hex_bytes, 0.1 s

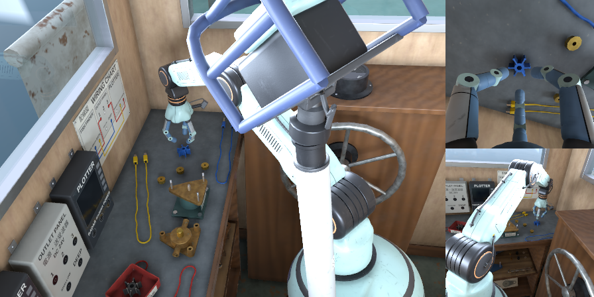R -193 932 1142, -1 100 -1, -20 -1 -98, 41, tips 0 -28 146, 25 14 146, -25 14 146. Base. Camera 1010, -4 66 75, 100 5 0

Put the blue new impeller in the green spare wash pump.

7EC80187F800800800B63800800800800800800800800800800800800
